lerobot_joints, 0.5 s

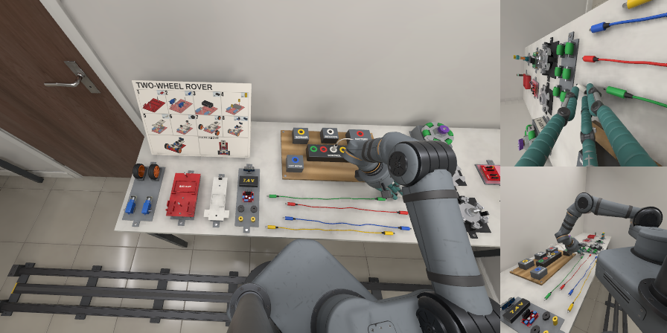R joints 33 -83 72 80 -75 75 -21, 582 40 21, 39 -66 -64, -91 -17 -38, 20. Torso joints 767. Base. Camera -18 215 781, 31 34 -89, 74 -68 0
{"j1.pos": 33.1, "j2.pos": -82.6, "j3.pos": 72.2, "j4.pos": 80.1, "j5.pos": -75.4, "j6.pos": 74.7, "j7.pos": -21.0, "grip.pos": 15, "t1.pos": 767.0, "forward.pos": 0.0, "left.pos": 0.0, "turn_left.pos": 0.0}

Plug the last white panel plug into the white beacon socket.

{"j1.pos": 33.2, "j2.pos": -82.6, "j3.pos": 72.4, "j4.pos": 80.1, "j5.pos": -75.2, "j6.pos": 74.1, "j7.pos": -20.8, "grip.pos": 8, "t1.pos": 766.6, "forward.pos": -0.1, "left.pos": 0.2, "turn_left.pos": 0.0}
